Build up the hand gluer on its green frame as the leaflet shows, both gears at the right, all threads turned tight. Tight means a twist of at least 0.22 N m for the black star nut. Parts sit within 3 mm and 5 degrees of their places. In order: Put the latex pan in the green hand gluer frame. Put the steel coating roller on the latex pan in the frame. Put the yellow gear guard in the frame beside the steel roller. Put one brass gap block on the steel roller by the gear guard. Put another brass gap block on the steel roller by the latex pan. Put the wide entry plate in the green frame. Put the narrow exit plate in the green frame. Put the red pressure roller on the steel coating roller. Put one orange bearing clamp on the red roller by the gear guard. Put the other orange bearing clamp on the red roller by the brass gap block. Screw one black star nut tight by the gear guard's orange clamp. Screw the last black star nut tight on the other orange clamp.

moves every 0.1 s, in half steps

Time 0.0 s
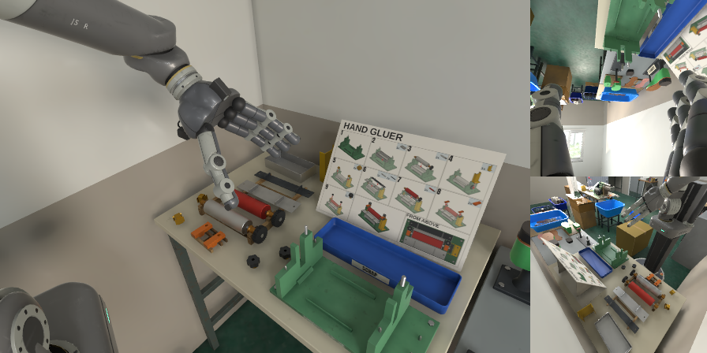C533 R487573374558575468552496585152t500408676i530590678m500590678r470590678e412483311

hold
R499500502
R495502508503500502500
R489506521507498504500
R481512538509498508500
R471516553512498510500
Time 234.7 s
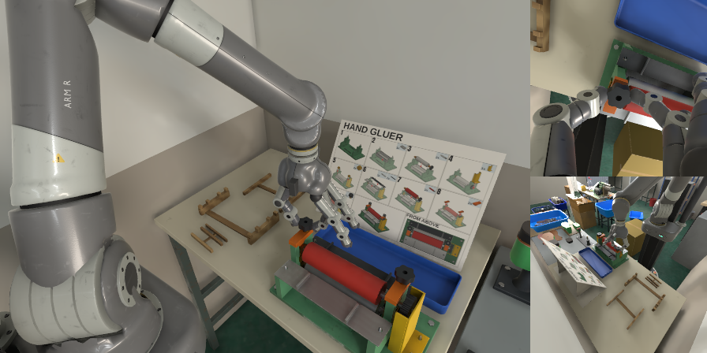C533 R509623392500600500585500447027t500474675i530604672m500524678r470602673e432496370

R498498499500604500500i500498501
R498498499500606500500i500498501r500495502
R498498499500606500500
R498498499500602500500
R497498501500588500500
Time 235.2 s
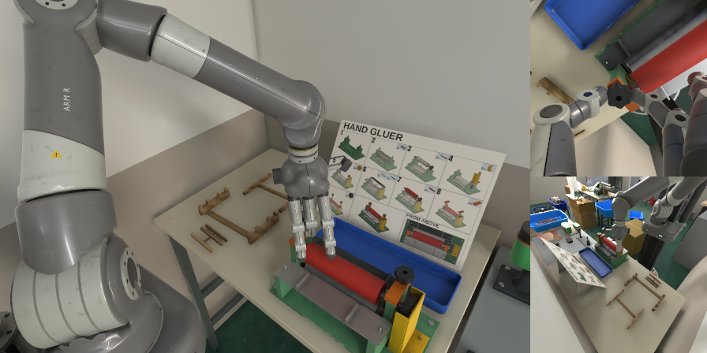C533 R509623391500600500500500400027t500474675i530600674m500524678r470594676e422508385

R497498501500572500500
R498498499502558501500
R497498501502546501500
R497498501500540500500
R497498501500540500500
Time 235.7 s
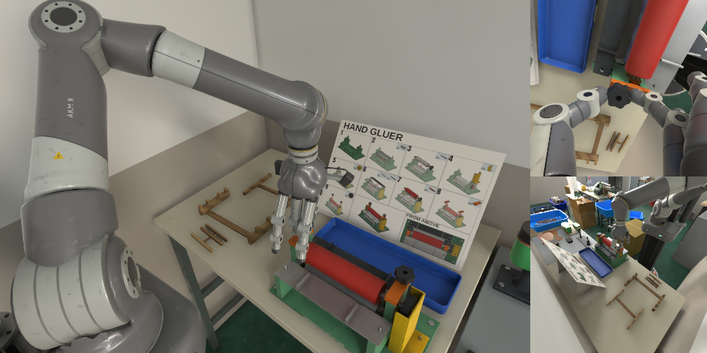C533 R509624391500600500448500415027t500474675i530600674m500524678r470594676e417517394

R497498501500540500500
R497498501500540500500
R497498501500540500500
R497498501502538501500
R498498499502528501500
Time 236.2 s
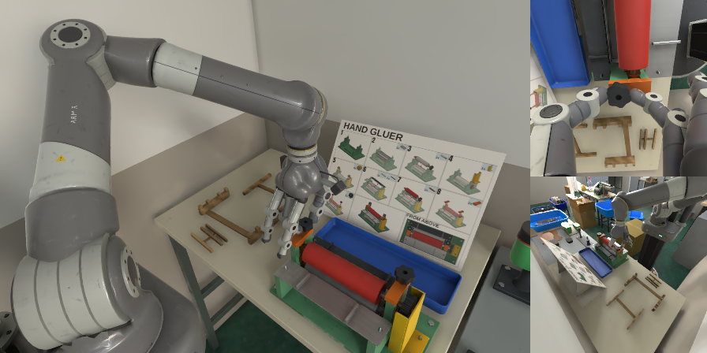C533 R509623392500600500420500440027t500474675i530600674m500524678r470594676e415525399

R500498500500520500500
R500498500500516500500
R498498499500514500500
R498498499500514500500
R500500500500496500500
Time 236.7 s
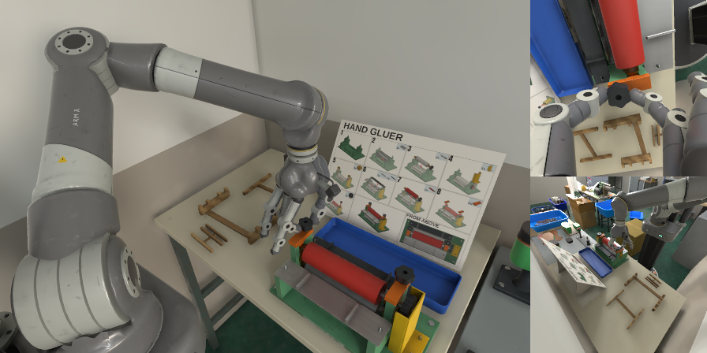C533 R509624392500600500412500452027t500474675i530600674m500524678r470594676e414528401

hold
hold
hold
hold
R500500500500508500500
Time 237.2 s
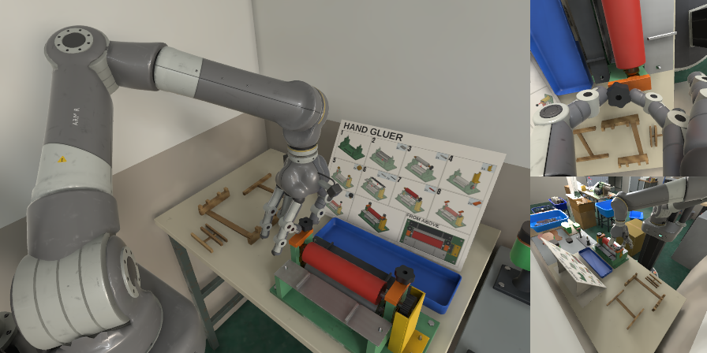C533 R509624392500600500414500448027t500474675i530600674m500524677r470594676e415527400

R500500500500514500500
R500500500500526500500
R500500500501536498500
R500500500501530498500
R500500500499488502500
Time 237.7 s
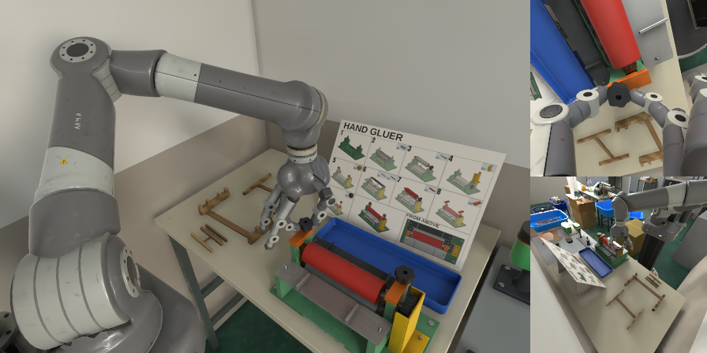C533 R509624392500600500406500466027t500474675i530600674m500524677r470594676e413531403

R500500500499478502500
hold
hold
hold
R500500500500506500500
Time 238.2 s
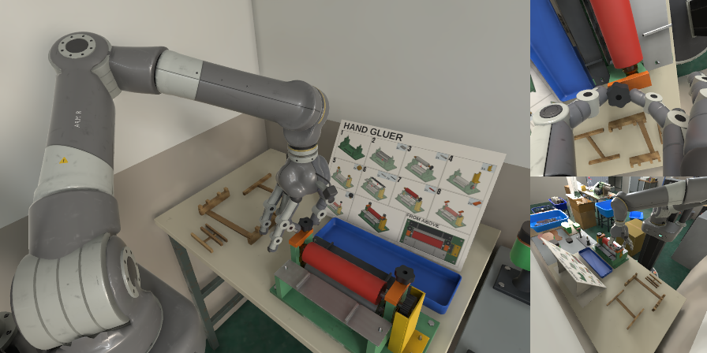C533 R509624392500600499409500460027t500474675i530600674m500524678r470594676e414529402

R500500500500514500500
R500500500500526500500
R500500500501534498500
R500500500501528498500
R500500500500488500500
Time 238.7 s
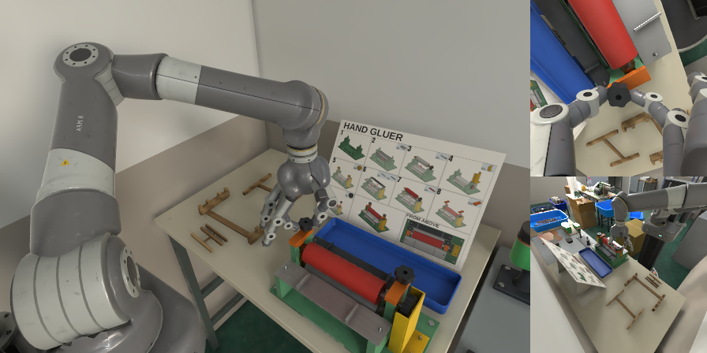C533 R509624392500600499402500479027t500473675i530600675m500524678r470594676e413534404

hold
hold
hold
hold
R500500500500510500500
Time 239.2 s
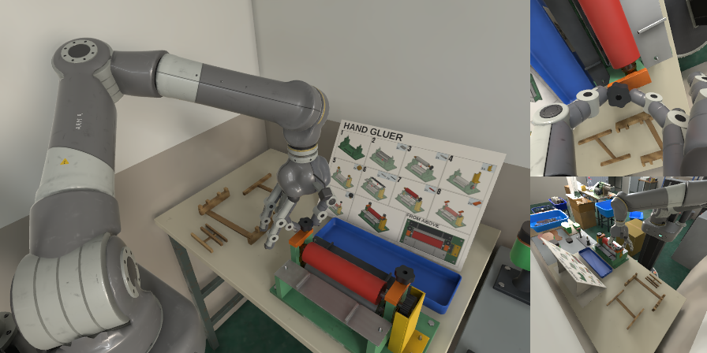C533 R509624392500600499404500471027t500474675i530600675m500524678r470594676e414532403

R500500500500524500500
R500500500500544500500
R500500500500562500500
R500500500500572500500
R499500494500574500500
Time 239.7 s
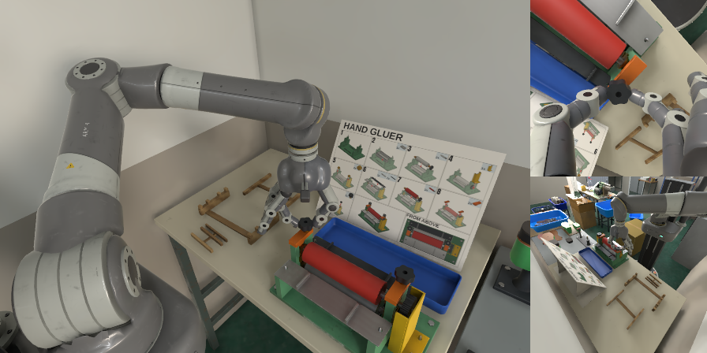C533 R509624393500600499402500520027t500473675i530600675m500524677r470594676e413541407

R498500492500556500500
R497500493500534500500
R498500496500524500500
R499500494500522500500e499526509
R497500493500520500500e500536512
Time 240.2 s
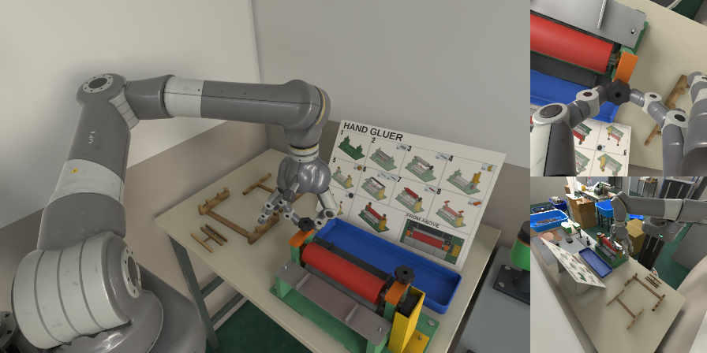C533 R510624393500600500412500547026t500473675i530600675m500523677r470594676e413549411

R497500493498520499500e498538511
Ri500499500m500471487
R495500492499506502500
Ri500498500m500471488
Ri500497501
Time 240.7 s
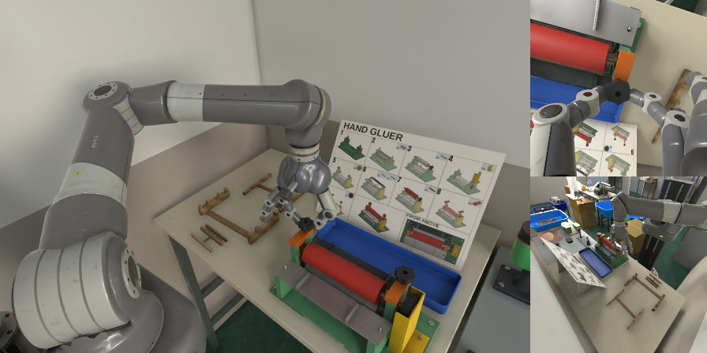C533 R510624393500600500415500553026t500473675i530598675m500523677r470594676e413554412

R498498499500500500500i500496501
hold
hold
hold
R500500500500500500500
hold
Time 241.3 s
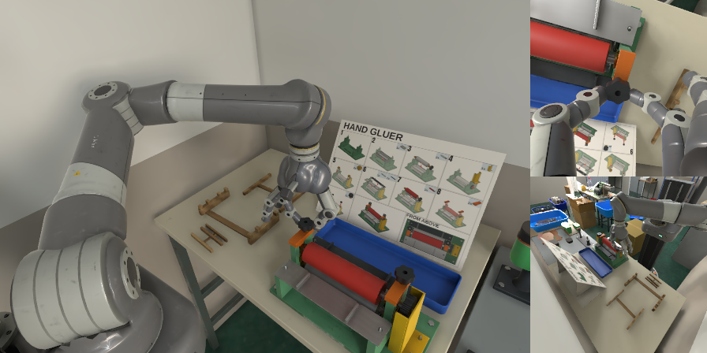C533 R510624393500600500415500553025t500473675i530594676m500522677r470594676e413554412

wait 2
R498500499m500473489
R495500492t500510497m500487496e496510502
R493500488t500499500m500500501e495518504
R493500488497498501500t500498500m500501500e498516503
R495502490497488501500t500498500m500502500e499508502
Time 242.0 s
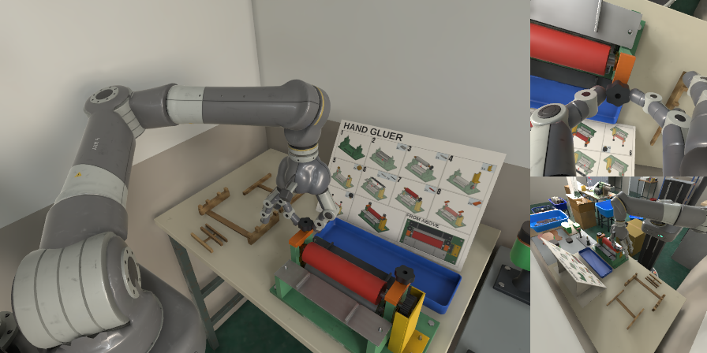C533 R509623392500600499414500551031t500470676i530594676m500525678r470594676e413556412

R499502494500462500500t500498499m500503499e498486496
R501500498500436500500t500496499i500510495m500505499r500510495e498448485
R500498500500418500500t500495500i500516492m500506500r500517491
R500498500500408500500t500497500i500522488m500504500r500517491
R500500500500404500500i500516490r500516489
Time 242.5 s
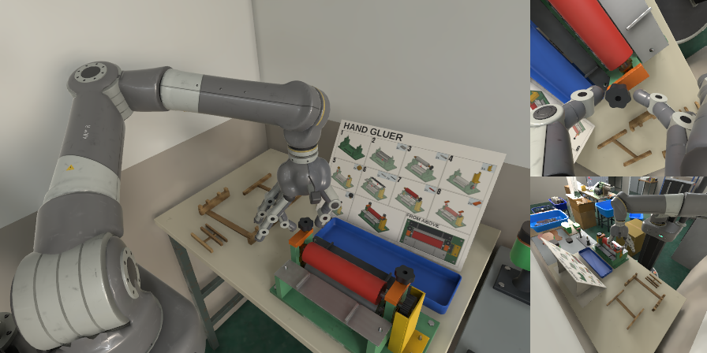C533 R509624391500600500401500483042t500466675i530614666m500531678r470611668e413543408

R499500502500402500500i500513490r500514490
R500498500500402500500i500506495r500511491
R500498500500404500500i500508493m500500501r500507494
R500500500500404500500i500508493r500503497e515428458
R500500500500404500500i500505496
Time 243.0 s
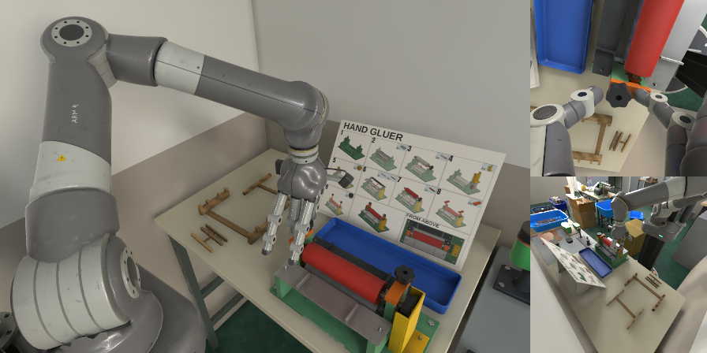C533 R509624392499600500456499410042t500466675i530622659m500532678r470624657e416523398

R500498500498404499500
R500498500500404500500
R500498500500404500500
R501498498500404500500
R500500500500404500500
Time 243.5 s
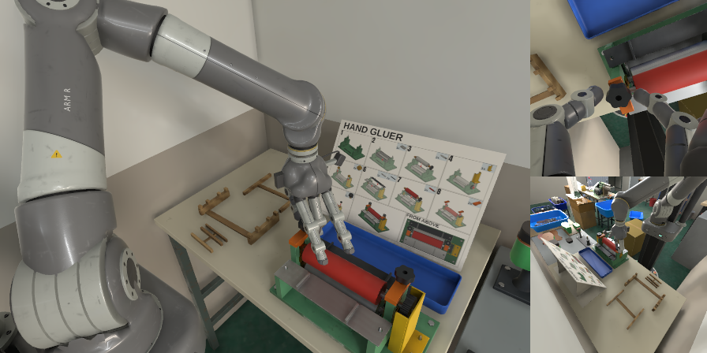C533 R509624391500600499546499411042t500466675i530625657m500532678r470624657e423506384

R500500500500406500500
R500498500500420500500
R500498500500440500500
R498500499500466500500
hold
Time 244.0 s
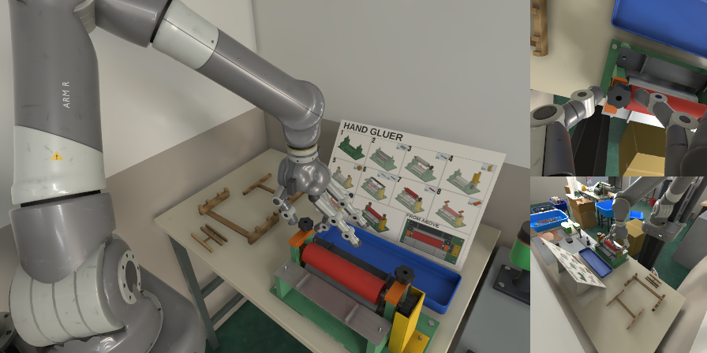C533 R509624391500600499587499451042t500466675i530625657m500532678r470624657e430498373

R500500500
hold
Rt500503501m500495500
Rt500504501m500494500
R500500500500502500500m500494499
R500500500500508500500t500505500m500494500
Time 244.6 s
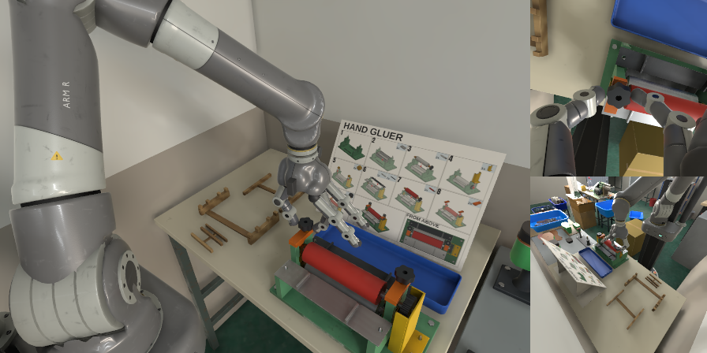C533 R509624391500600499586499450034t500469676i530625657m500527678r470624657e430498374

R500500500500516500500t500506500m500499500
R500500500500534500500t500506500
R498500499500554500500t500504498i500499501m500492497
R500500500500568500500t500511496i500495504m500479493r500495504e473532539
R500500500500574500500t500518493i500493506m500468487r500493506
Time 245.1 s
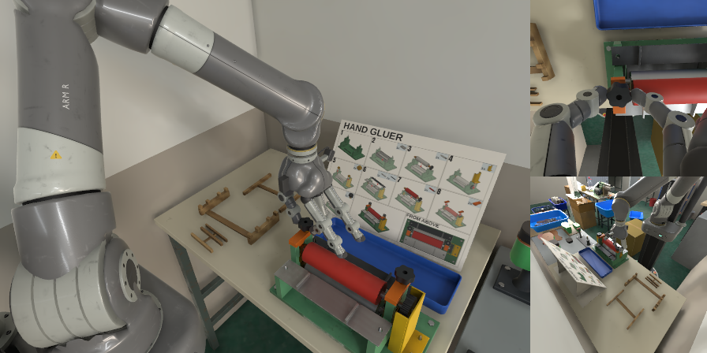C533 R509624391500600499560499420029t500473676i530624658m500526678r470623658e426503380

R500500500500576500500t500520492i500493506m500467486r500492506
R503500502500576500500t500521492i500492506m500467486r500492506
R503500502500576500500i500492506r500492506
R500500500500576500500i500492506r500492505
R500500500500574500500i500492505r500492505
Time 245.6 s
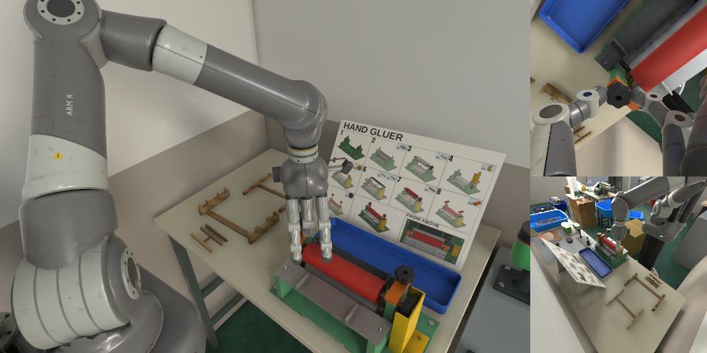C533 R509624392499600499492499400027t500473676i530612667m500524678r470611667e419514391

R503500499498568499500i500492505r500492505
R503500499500546500500r500492505
R499500502500526500500i500494504r500492504
R500500500500516500500i500495503r500491504
R500500500500516500500
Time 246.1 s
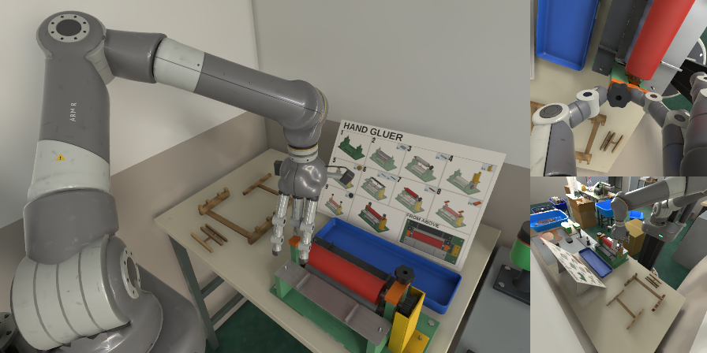C533 R509624392500600499456499410028t500473675i530602674m500525678r470599674e417521396

R500500500500498500500i500499500r500496502
hold
Ri500499500
Ri500497501
hold
Rt500516495i500498501m500475490
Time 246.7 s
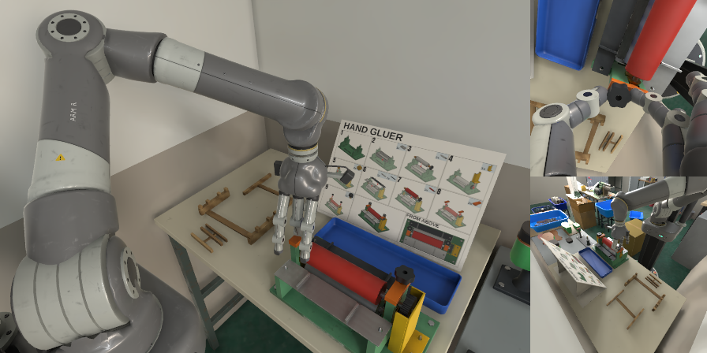C533 R509624392500600498458498409028t500473675i530598675m500524678r470595676e417521396

Rt500505499i500501500m500491498
Rt500499500i500502499m500501500
Rt500498500m500502500
Rt500497500m500503500
Rt500496500m500503500
Rt500487499i500513493m500512499r500514493
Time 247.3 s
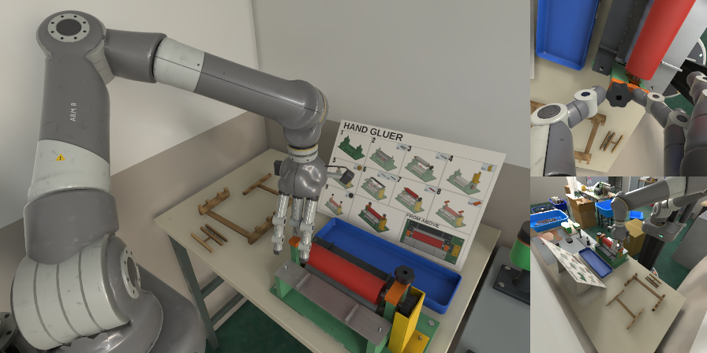C533 R509624392500600499457499410034t500470676i530599674m500528679r470595676e417521396

Rt500481500i500516490m500519499r500517491
Rt500475500i500516489m500524500r500520488
Ri500512491m500518500r500517488
Ri500510492r500513490
Ri500507494
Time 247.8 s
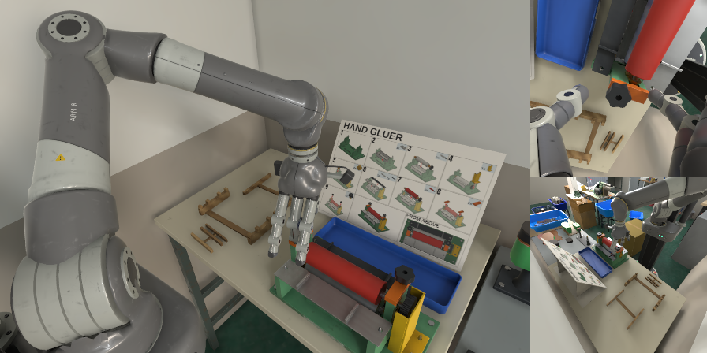C533 R509624392500600499457499410086t500444676i530620661m500554678r470620661e417521396

Ri500504496r500504496
hold
hold
hold
R500498500i500501500r500501500
R500492500
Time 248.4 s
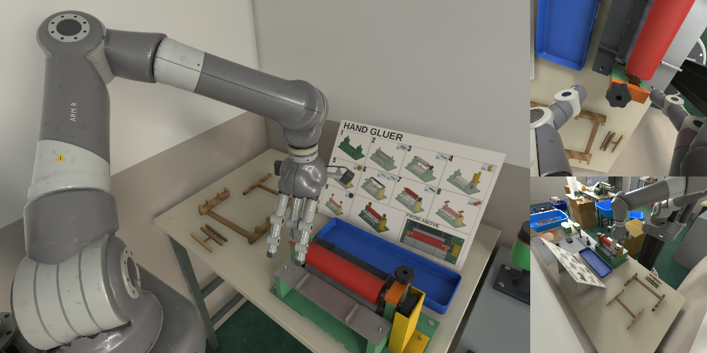C533 R509624392500600499457499410089t500443676i530624657m500555678r470624657e416521396

R500484500
R503470499501498498500
R506458499502494497500
R512452493505488492500
R518450490511482486500
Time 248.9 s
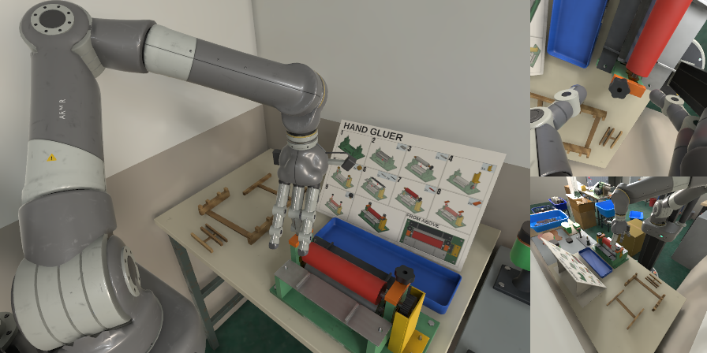C533 R511615391503600501462502408089t500442676i530625657m500555678r470625657e414516392

R520452487511478483500
R521452485512476481500
R520454487510478480500
R519456486509480482500
R516462486507482485500
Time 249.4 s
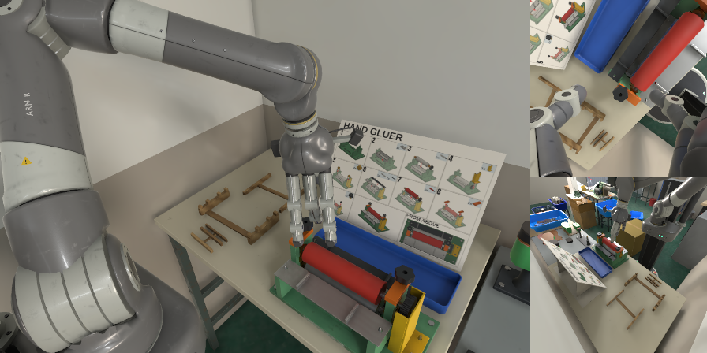C533 R517601388519597514484517403089t500442676i530625657m500555678r470625657e409506380

R515470488504486486500
R513480491504492490500
R508490495502496494500
R504496498
R500498500500500500500
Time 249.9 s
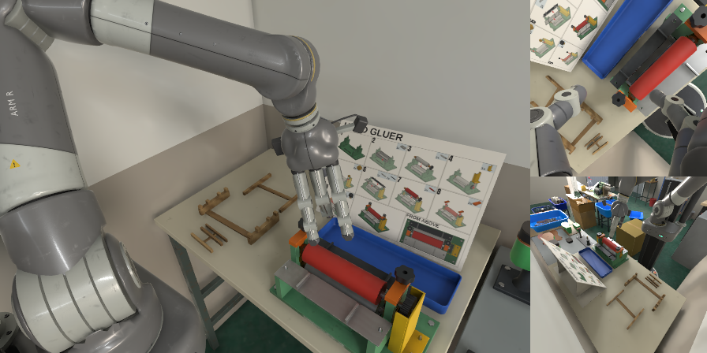C533 R519597386525595518493521402089t500442676i530625657m500555678r470625657e407503375

hold
hold
hold
hold
hold
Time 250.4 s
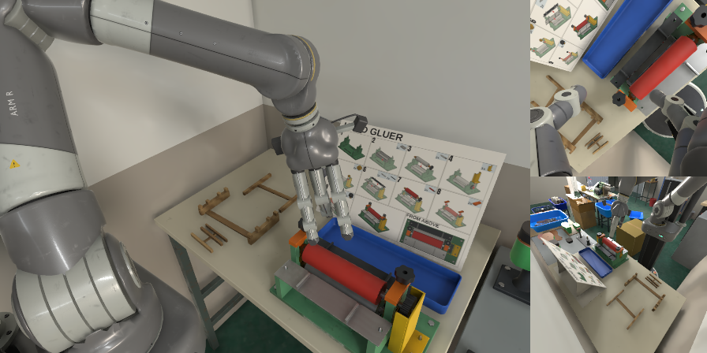C533 R519596386525595518493521402089t500442676i530625657m500555678r470625657e408502375

hold
hold
hold
hold
hold
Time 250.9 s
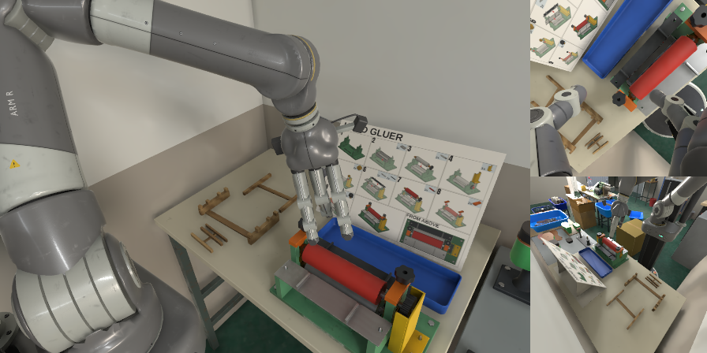C533 R519596386525595518493521402089t500442676i530625657m500555678r470625657e408502375

done
